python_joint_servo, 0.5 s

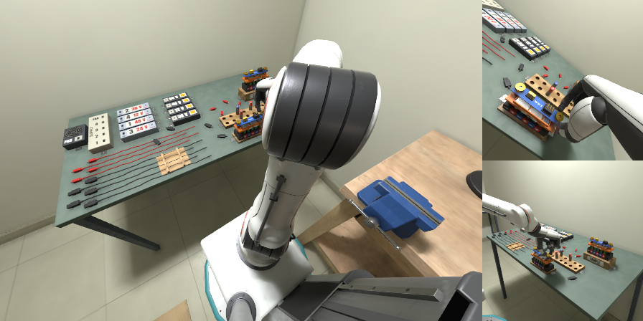R joints 51 0 111 27 57 -90, 489 -317 117, 8 0 -100, 100 1 8, 13, tips 17 42 176, 26 90 178, 10 63 99, -14 58 88, -31 58 80. Torso joints 351. Base. Camera 3 116 589, 50 -32 -80, -54 -84 0
arm.servo_j([0.885, 0.000, 1.930, 0.476, 1.003, -1.564])
arm.gripper.move(0.013)
arm.move_thumb(0.017, 0.042, 0.176)
arm.move_index(0.026, 0.090, 0.178)
arm.move_middle(0.010, 0.063, 0.099)
arm.move_ring(-0.014, 0.058, 0.088)
arm.move_little(-0.031, 0.058, 0.080)
torso.move(0.351)
base.move(0.000, 0.000, 0.000)

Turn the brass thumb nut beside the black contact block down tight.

arm.gripper.move(0.000)
arm.move_thumb(0.013, 0.064, 0.175)
arm.move_index(0.033, 0.069, 0.175)
arm.move_middle(0.010, 0.063, 0.098)
arm.move_ring(-0.014, 0.058, 0.089)
